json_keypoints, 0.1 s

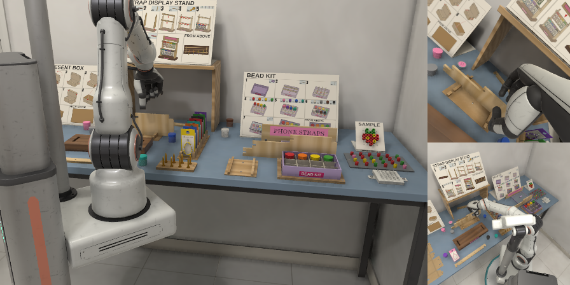R 382 517 140, 3 7 -100, 54 84 7, 16, tips 24 40 155, 24 93 157, 9 61 105, -14 57 94, -30 55 85. Base. Camera -269 -928 543, 54 77 -34, 82 -57 1
{"arm": {"points": [378.6, 508.6, 259.5, 372.5, 501.4, 138.5, 391.8, 531.7, 141.1], "thumb": [24.0, 40.0, 154.7], "index": [24.1, 93.4, 156.9], "middle": [9.0, 61.4, 105.3], "ring": [-13.7, 57.1, 93.9], "little": [-30.0, 54.9, 84.6]}, "base": [0.0, 0.0, 0.000]}

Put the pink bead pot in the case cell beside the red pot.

{"arm": {"points": [349.4, 554.4, 255.3, 344.0, 547.5, 134.3, 361.0, 579.2, 137.1], "thumb": [24.0, 39.6, 154.7], "index": [23.8, 93.2, 156.9], "middle": [9.0, 61.6, 105.7], "ring": [-13.8, 57.1, 93.5], "little": [-29.6, 55.0, 84.7]}, "base": [-0.1, 0.0, 0.000]}
